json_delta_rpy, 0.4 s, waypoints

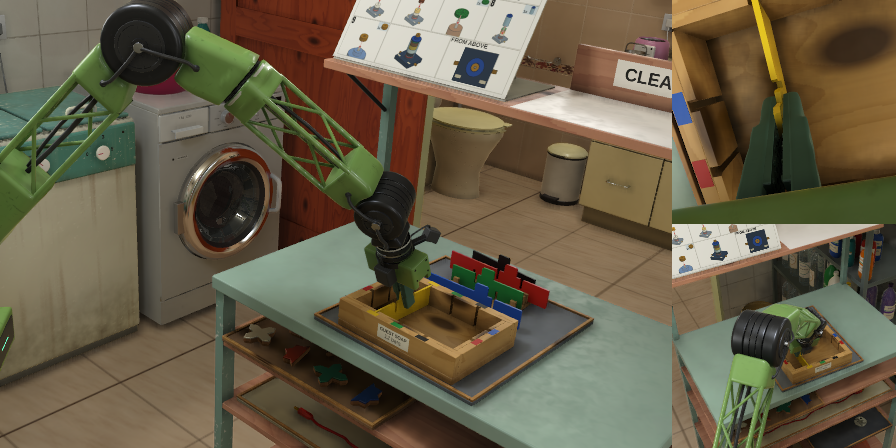R 962 -66 42, 30 24 -92, 62 -78 0, 3. Base. Camera 611 -1364 767, 14 91 -39, 99 -13 7

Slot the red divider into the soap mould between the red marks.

{"arm": {"grip": 0.13}}
